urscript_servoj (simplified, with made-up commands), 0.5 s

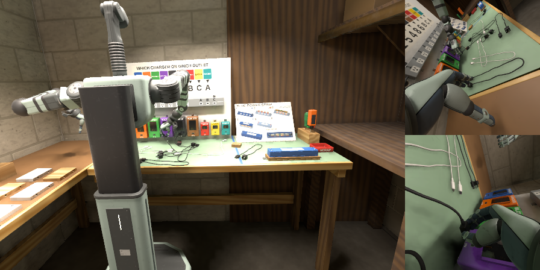R joints 108 7 10 86 -31 -5 -94, 551 -59 73, 36 6 -93, 0 100 6, 14, tips 13 27 104, 21 54 105, 4 53 105, -9 36 47. L joints 140 103 52 113 79 -24 -137, 333 382 173, 0 -1 -100, -43 90 -1, 81, tips 13 10 103, 18 -89 104, 3 -90 105, -11 -90 102. Torso joints 829. Base. Camera -905 -416 447, 97 6 -25, 4 -100 -5
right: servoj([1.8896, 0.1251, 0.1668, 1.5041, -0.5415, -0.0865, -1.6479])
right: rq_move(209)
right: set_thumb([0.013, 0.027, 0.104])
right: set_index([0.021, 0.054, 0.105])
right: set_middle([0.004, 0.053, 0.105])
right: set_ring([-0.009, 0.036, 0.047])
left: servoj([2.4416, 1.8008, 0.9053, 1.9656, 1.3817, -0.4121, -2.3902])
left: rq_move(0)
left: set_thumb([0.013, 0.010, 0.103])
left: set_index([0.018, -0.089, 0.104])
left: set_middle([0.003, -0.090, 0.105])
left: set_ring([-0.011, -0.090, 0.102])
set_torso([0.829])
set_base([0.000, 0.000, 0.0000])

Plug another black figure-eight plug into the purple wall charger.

right: servoj([1.7698, 0.2392, 0.1975, 1.4231, -0.7351, -0.0357, -1.7655])
right: rq_move(255)
right: set_thumb([0.015, 0.047, 0.096])
right: set_index([0.019, 0.043, 0.102])
right: set_middle([0.005, 0.043, 0.101])
right: set_ring([-0.009, 0.035, 0.047])
left: servoj([2.4411, 1.8011, 0.9051, 1.9634, 1.3821, -0.4126, -2.3929])
set_base([0.000, 0.000, 0.0002])
